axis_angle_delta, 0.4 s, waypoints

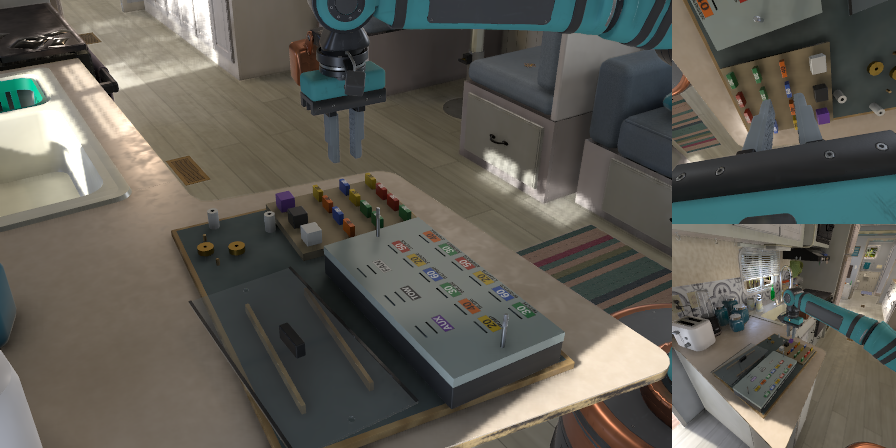R 647 -447 160, 0 0 -100, 92 -39 -1, 24. Camera 1342 208 608, -61 -60 -51, -69 73 -3

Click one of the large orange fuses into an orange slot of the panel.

position: 0.3 0.3 -7.8; rotation: -0.98 -0.16 -0.15 0.2
